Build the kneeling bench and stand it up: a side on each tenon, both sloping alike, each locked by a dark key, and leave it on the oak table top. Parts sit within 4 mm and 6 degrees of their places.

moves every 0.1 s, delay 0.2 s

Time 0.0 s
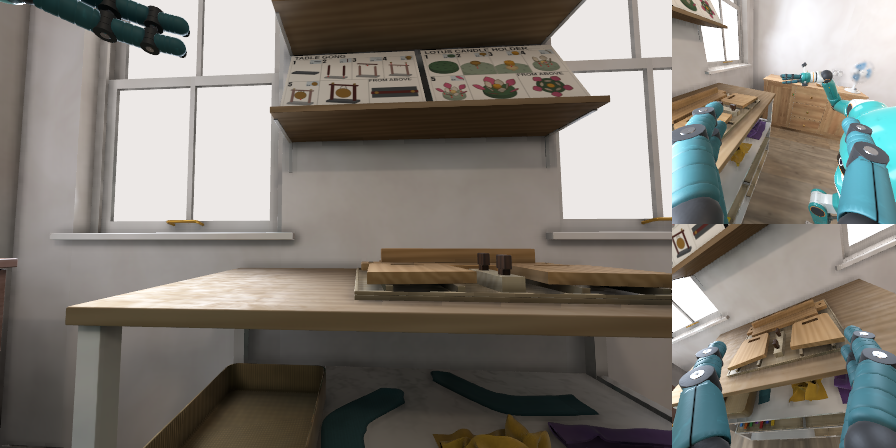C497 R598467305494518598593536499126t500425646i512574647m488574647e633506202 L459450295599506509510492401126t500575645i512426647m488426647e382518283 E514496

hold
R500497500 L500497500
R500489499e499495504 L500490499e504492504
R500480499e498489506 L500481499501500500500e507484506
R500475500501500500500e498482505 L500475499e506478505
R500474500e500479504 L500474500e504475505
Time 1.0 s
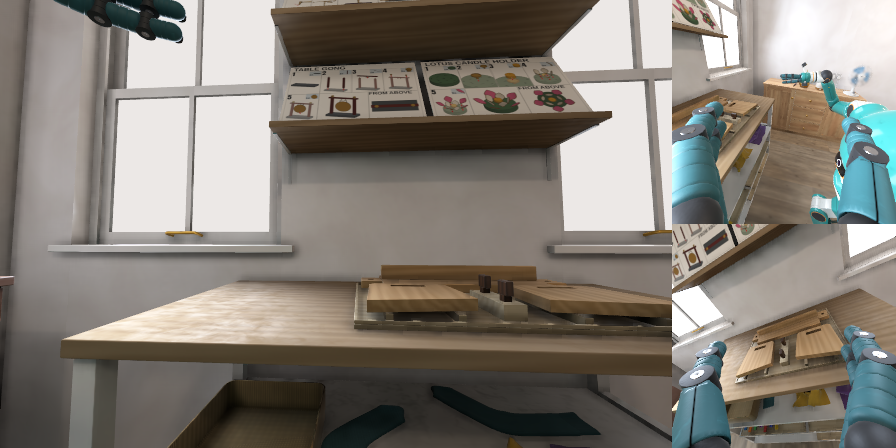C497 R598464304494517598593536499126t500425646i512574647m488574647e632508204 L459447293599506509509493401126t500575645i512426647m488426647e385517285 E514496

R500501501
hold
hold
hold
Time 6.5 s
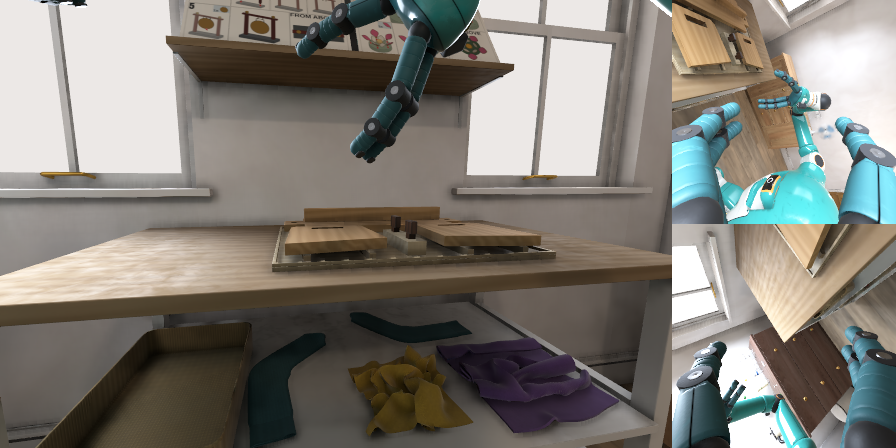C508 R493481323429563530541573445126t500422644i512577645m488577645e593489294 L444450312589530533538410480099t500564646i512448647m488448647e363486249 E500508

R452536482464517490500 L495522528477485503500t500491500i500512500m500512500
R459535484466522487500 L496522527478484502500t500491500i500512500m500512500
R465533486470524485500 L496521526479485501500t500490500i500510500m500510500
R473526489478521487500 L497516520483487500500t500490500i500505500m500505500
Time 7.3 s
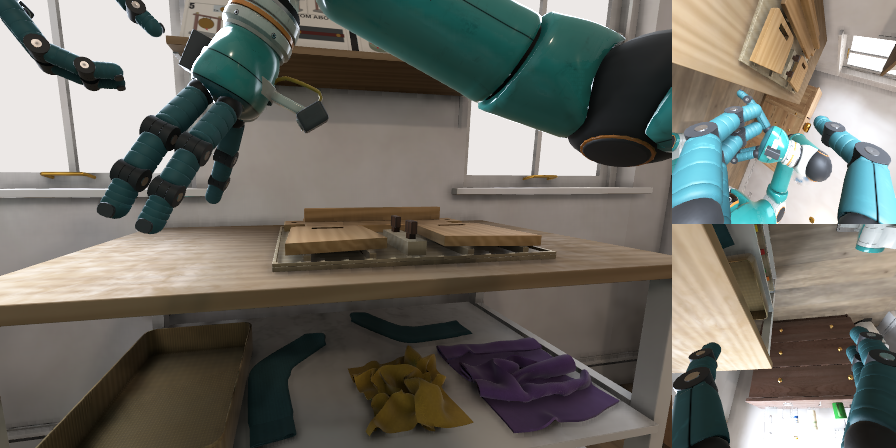C508 R464505311456590497507501400126t500420643i512579644m488579644e557486303 L440465331575553539536417542056t500541646i512468647m488468647e362467249 E500508

Lt500496500i500501500m500501500
L500500500t500495500i500499500m500499500
Li500499500m500499500
L501500500t500497500i500499500m500499500e500487495
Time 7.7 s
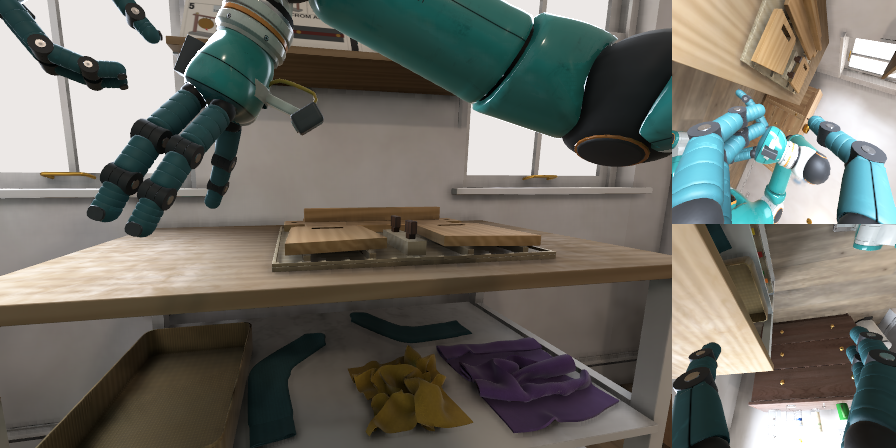C508 R464505311456590497506500400126t500420643i512579644m488579644e555486303 L440465331575553539536417543047t500535645i512471646m488471646e363466250 E500508

Lt500498500i500499500m500499500e500476489
Le500477488
Le501481491
L500500500e502482493
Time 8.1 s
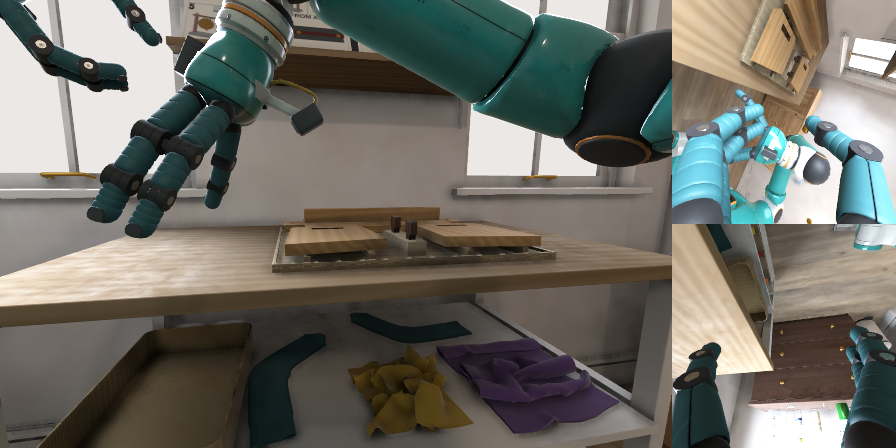C508 R464506311456590497507500400126t500420643i512579644m488579644e555486303 L441465331575553539536417543046t500533645i512470646m488470646e362461247 E500508

Le502486495
hold
Le501493497
hold
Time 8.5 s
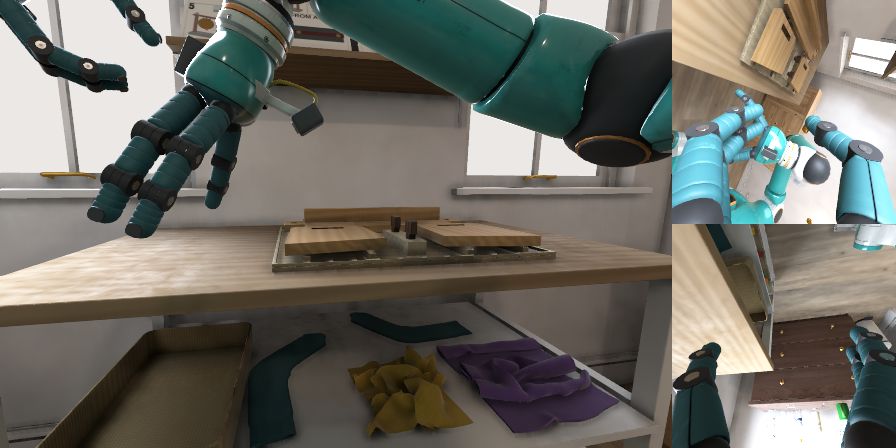C508 R464506311456590497507500400126t500420643i512579644m488579644e555486303 L440465331575553540536417542046t500532645i512469646m488469646e363454244 E500508

Le502492498
hold
L501499500
Le501496499
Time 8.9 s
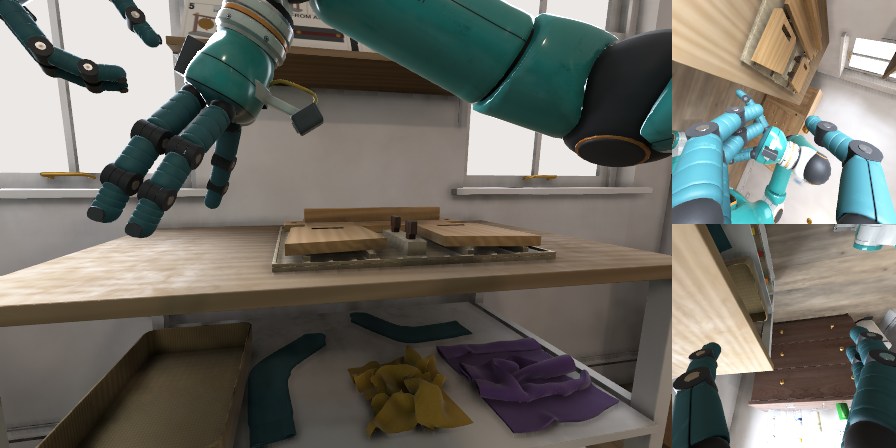C508 R464505311456590497507500400126t500420643i512579644m488579644e556486303 L440465331575553540536417542046t500532645i512469646m488469646e363451243 E500508

hold
hold
Le502497499
hold
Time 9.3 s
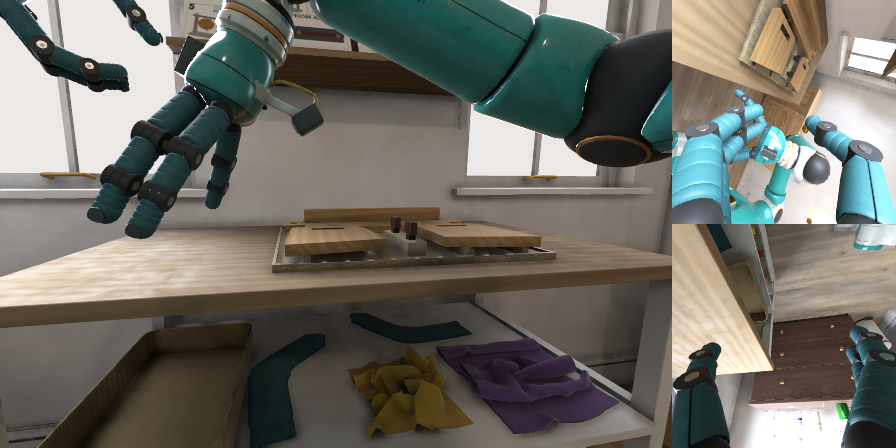C508 R464506311456590497507500400126t500420643i512579644m488579644e556486303 L441465331575553540536417542046t500532645i512469646m488469646e364450243 E500508

hold
Le502496499
hold
hold
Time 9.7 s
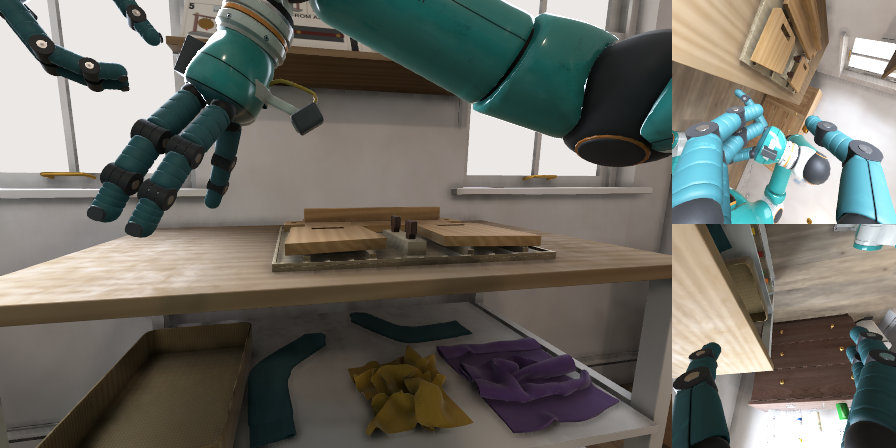C508 R464505311456590497507500400126t500420643i512579644m488579644e555486303 L441465331575553540536417543046t500532645i512469646m488469646e364449243 E500508

hold
hold
hold
Re504492501
Re510479503
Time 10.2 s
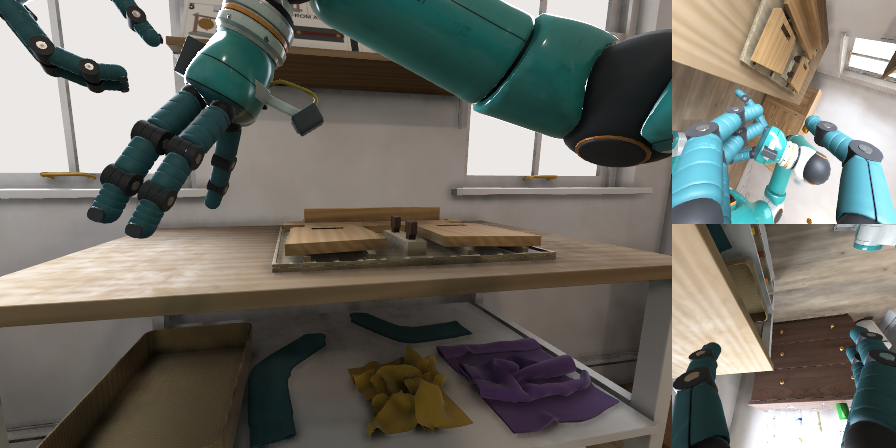C508 R464506311456590497507500400126t500420643i512579644m488579644e556486303 L441465331575553540536417543046t500532645i512469646m488469646e364448242 E500508

Re514471503
Re512469502
Re510468501
R501501500499500500500e507469500 L500500500
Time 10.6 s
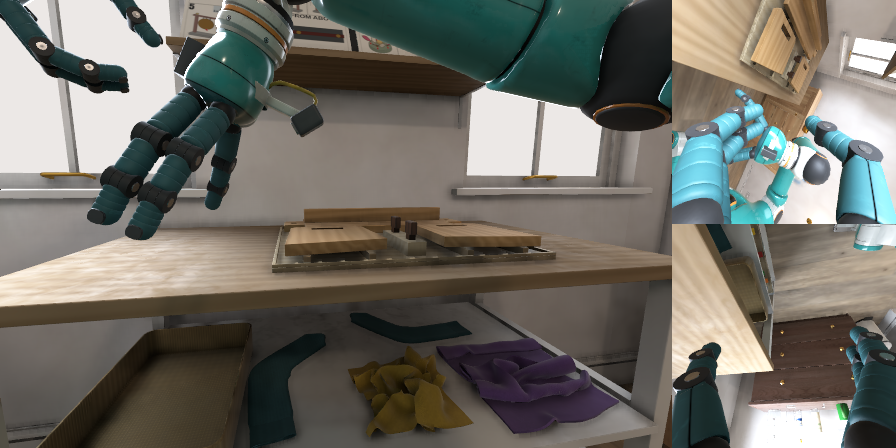C508 R464506311456590498507501400126t500420643i512579644m488579644e560475304 L441465331575553540536417542046t500532645i512469646m488469646e364448242 E500508

Re505474499
hold
hold
R500500500
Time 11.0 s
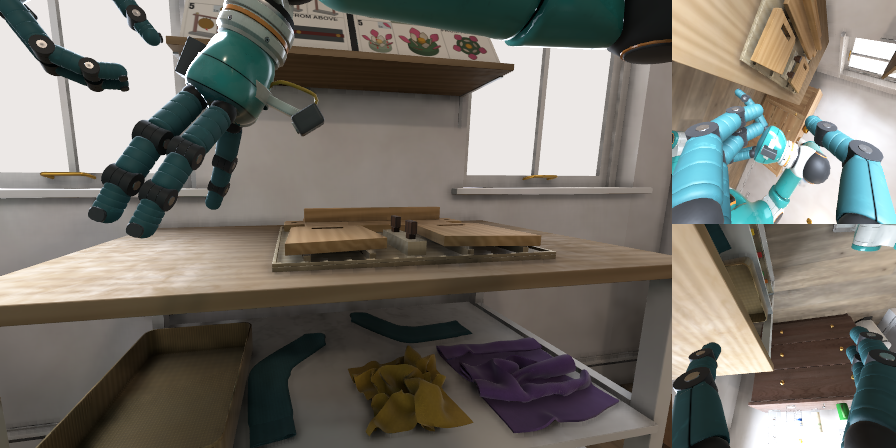C508 R464505312456590497507500400126t500420643i512579644m488579644e562466304 L441465331575553540536417543046t500532645i512469646m488469646e364448242 E500508

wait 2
B501499500
B505496502
B512491504
B518486505
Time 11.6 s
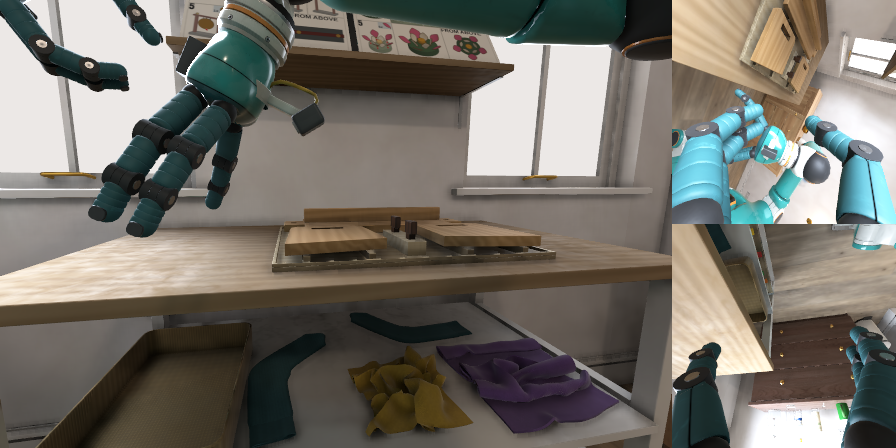C508 R464505311456590497507500400126t500420643i512579644m488579644e563465304 L441465331575553540536417542046t500532645i512469646m488469646e364448242 E500508

B524481507
B530476509
B535473510
B539470511
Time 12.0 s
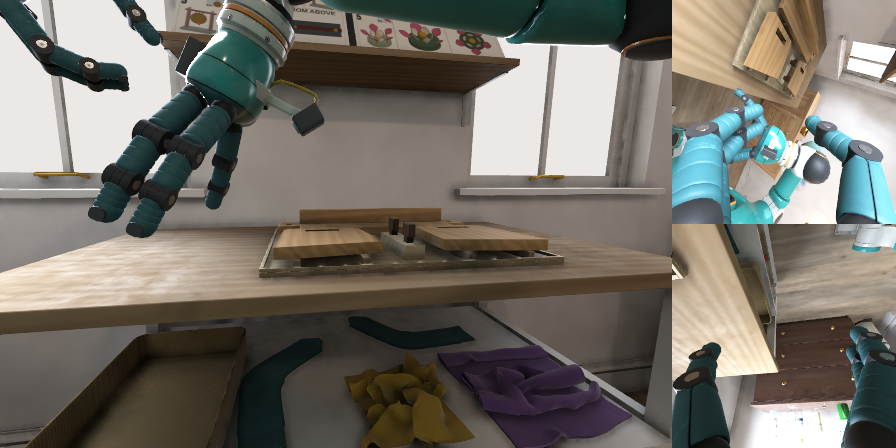C508 R464505311456590497507500400126t500420643i512579644m488579644e562465302 L441465331575553540536417542046t500532645i512469646m488469646e363448241 E500508

B542467513
L500500500 B545465514
B547464514
B547464514
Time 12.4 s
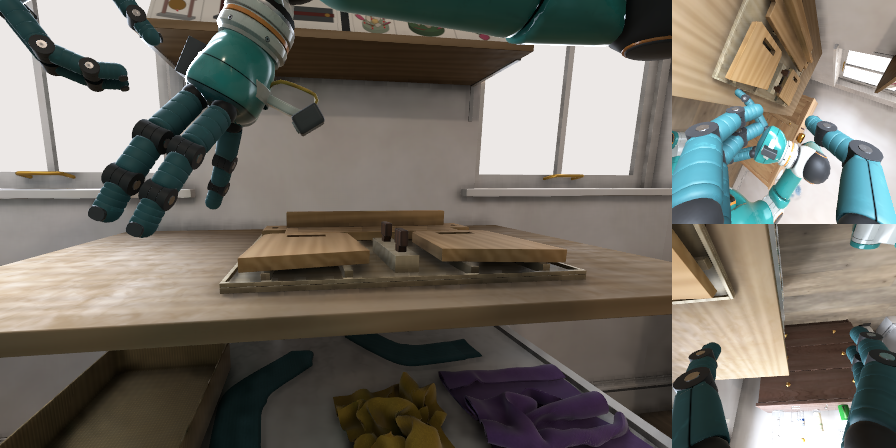C508 R464505311456590497507500400126t500420643i512579644m488579644e561465301 L441465331575553540536417542046t500532645i512469646m488469646e362448241 E500508

B547464514
B546465513
B544466513
B541468512
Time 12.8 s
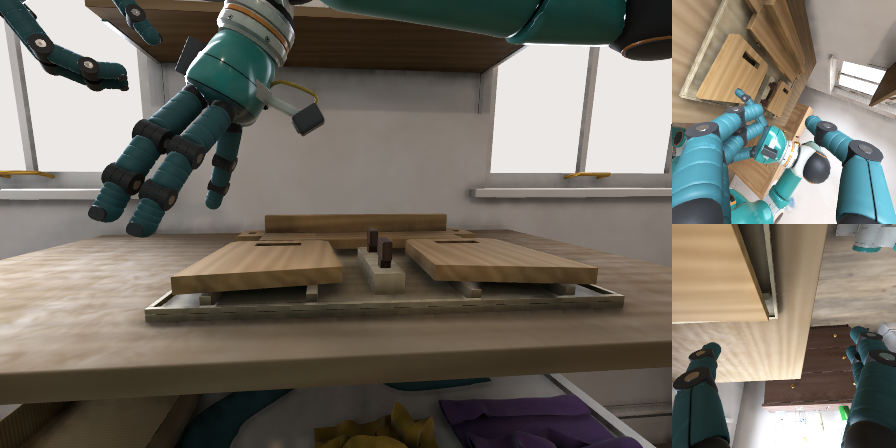C508 R464505311456590497507500400126t500420643i512579644m488579644e561465301 L441465331575553540536417543046t500532645i512469646m488469646e362448240 E500508

B537471511
B533475510
B527479509
B522483507
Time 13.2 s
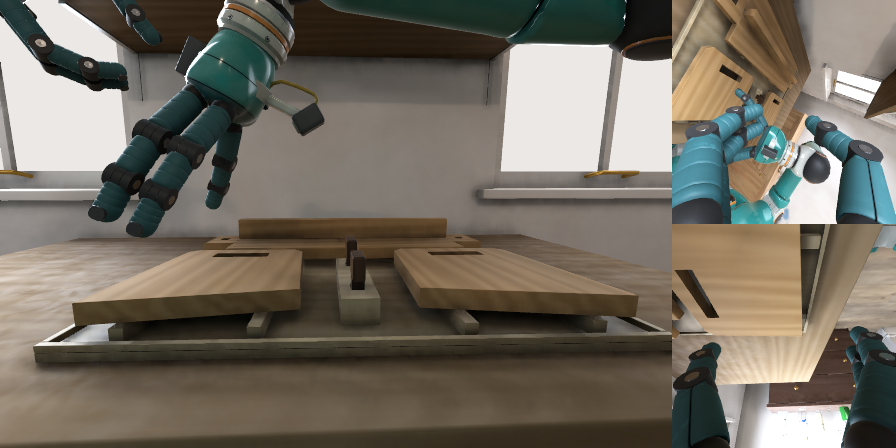C508 R464505311456590497507500400126t500420643i512579644m488579644e561465302 L441465331575553540536417543046t500532645i512469646m488469646e363448241 E500508

B516487504
B509493502
hold
hold
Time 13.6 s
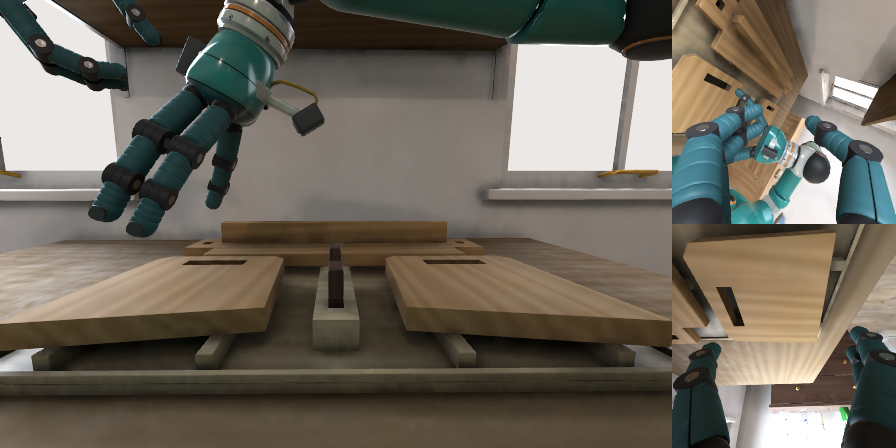C508 R464505311456590497507500400126t500420643i512579644m488579644e562465304 L441465331575553540536417543046t500532645i512469646m488469646e364448242 E500508

hold
hold
hold
hold
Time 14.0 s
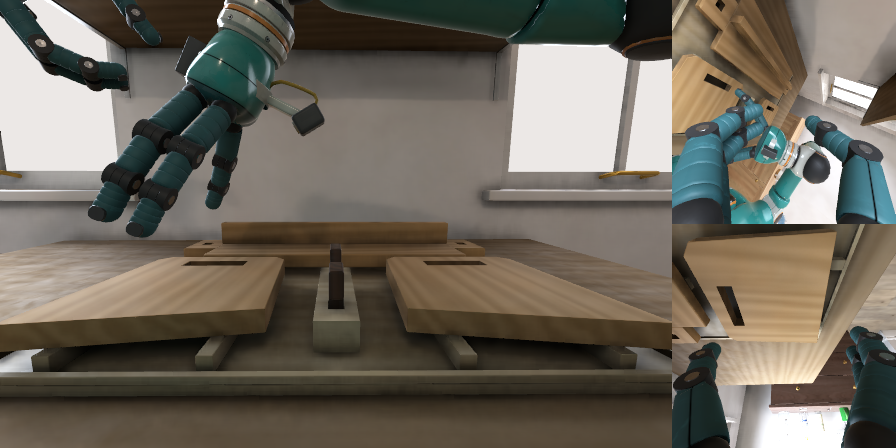C508 R464505311456590497507500400126t500420643i512579644m488579644e563465304 L440465331575553540536417542046t500532645i512469646m488469646e364448242 E500508

hold
R500512499
R501524498501500500500
R502534497
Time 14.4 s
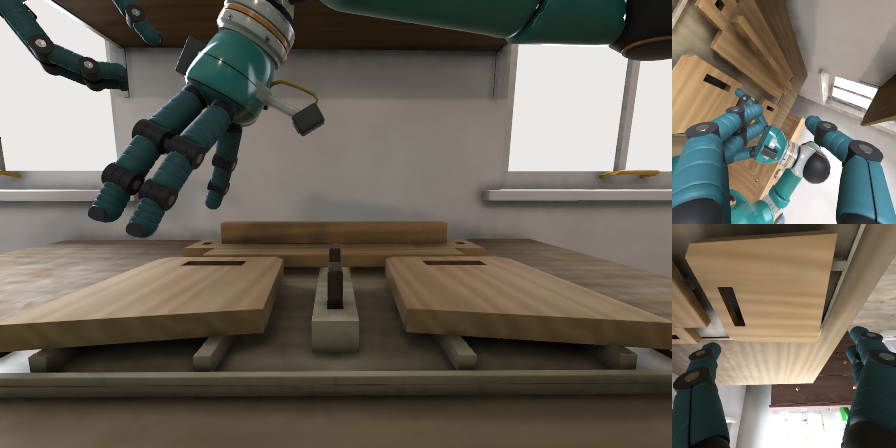C508 R464506311456590497507500400126t500420643i512579644m488579644e563465304 L441465331575553540536417543046t500532645i512469646m488469646e364448242 E500508

R502536497
R501531497
R500521499
R500513500
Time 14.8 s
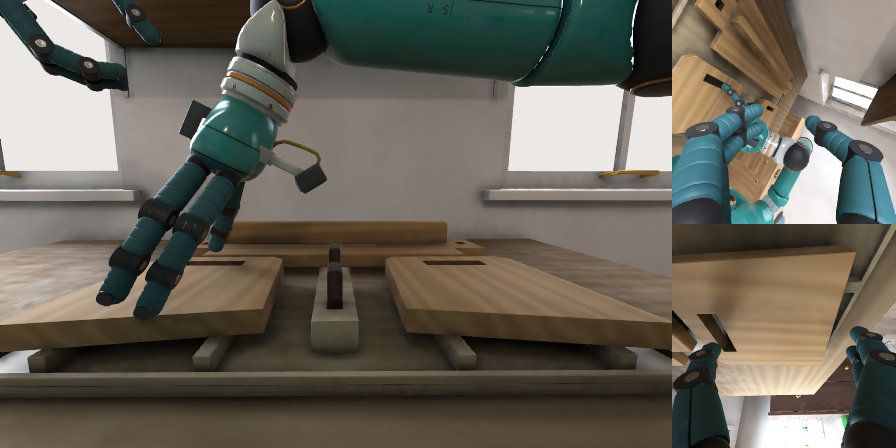C508 R464521310456590498507501400126t500420643i512579644m488579644e564474304 L441465331575553540536417543046t500532645i512469646m488469646e364448242 E500508

R500509500
R500504501
R500501501
R500500502
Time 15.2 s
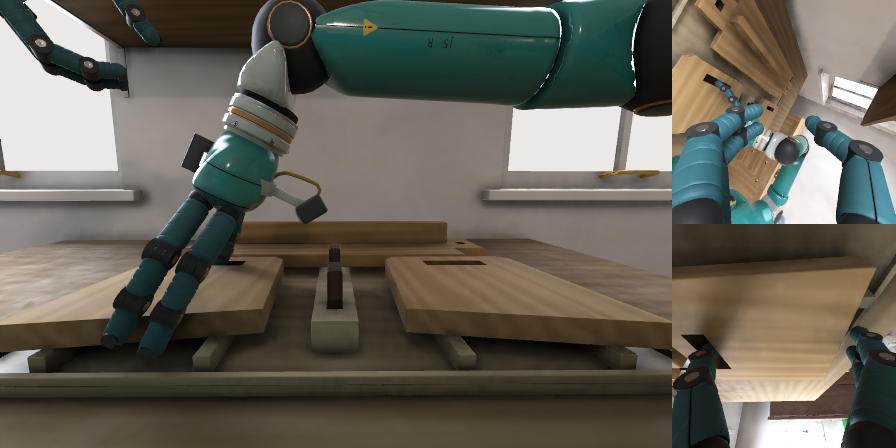C508 R464525310456590498507501400126t500420643i512579644m488579644e564476304 L441465331575553540536417543046t500532645i512469646m488469646e364448242 E500508

R499500503t500504502i500496502m500496502
R499500503t500503502i500488503m500488503
R500500502
R500500501t500499500i500493501m500493501
